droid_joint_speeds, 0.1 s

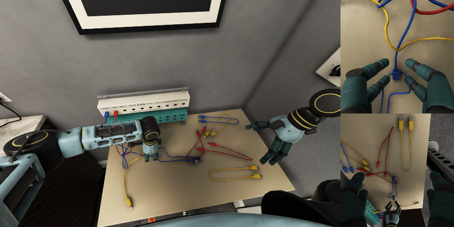R joints 61 119 -70 135 110 -70 -156, 282 -371 1021, 5 26 -97, -98 19 0, 112, tips 18 -66 131, 19 66 131, -19 66 131, -19 -66 131. L joints 66 20 -98 95 65 -84 -99, 391 42 832, -1 11 -99, 100 2 -1, 27, tips 18 22 131, 19 -22 131, -19 -22 131, -19 22 131. Torso joints 753. Base. Camera 128 -14 1448, 63 -11 -77, -17 -99 0

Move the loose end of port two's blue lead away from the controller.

[0.00, 0.00, 0.01, 0.01, 0.00, 0.00, 0.02, 0.00, 0.000, 0.000, 0.000, 0.000, 0.000, 0.000, 0.000, 0.000, 0.000, 0.000, 0.000, 0.000, -0.05, -0.40, -0.13, -0.45, 0.00, -0.31, 0.18, 0.75, 0.000, 0.000, 0.000, 0.000, 0.000, 0.000, 0.000, 0.000, 0.000, 0.000, 0.000, 0.000, 0.000, 0.000, 0.000, 0.00]
